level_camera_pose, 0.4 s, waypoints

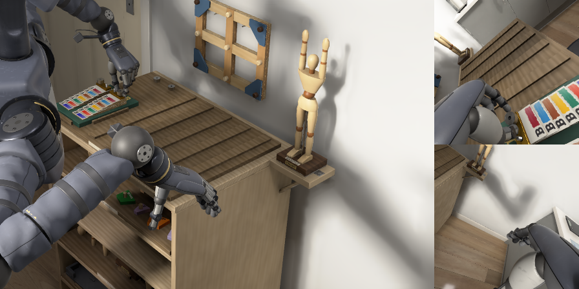R -40 852 1114, 0 100 0, 84 0 55, 96, tips 15 -12 123, 21 106 124, 4 106 125, -13 107 122, -28 104 102. L -254 1031 1962, 0 100 0, -69 -1 72, 13, tips 15 -27 125, 16 -65 125, 7 -45 63, -10 -43 56, -22 -42 50. Base. Camera 1109, 2 53 85, 100 -4 0
R490713529500600500584500555096t500500500i500500500m500500500r500500500l500500500 L436758740500600500431499572013t500500500i500500500m500500500r500500500l500500500 B500500500

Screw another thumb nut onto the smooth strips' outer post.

R490713528 L436758741500600500401500490015t501502500i500498500m500501505r500503503l501501501
